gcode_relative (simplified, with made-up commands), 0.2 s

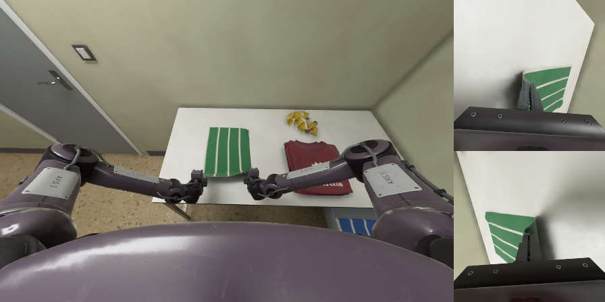R 461 -125 879, 67 0 -75, -75 0 -67, 2. L 444 138 890, 67 0 -75, 75 0 67, 2. Base. Head 0 57. Camera 126 0 1637, 54 0 -84, 0 -100 0

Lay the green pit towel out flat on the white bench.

T1 G91 G1 X-13.6 Y-0.3 Z-12.2 A0.0 B0.3 C0.0 S0.0
T2 G91 G1 X-14.3 Y0.0 Z-13.1 A0.0 B1.1 C0.0 S0.0
